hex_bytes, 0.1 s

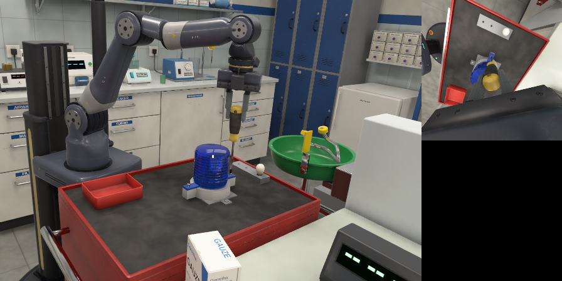R 86 251 957, -1 100 1, 97 1 -22, 31. Camera 1358, 2 33 95, 100 -7 0

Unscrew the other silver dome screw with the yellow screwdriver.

8027FC7F08007E9A2ECDF
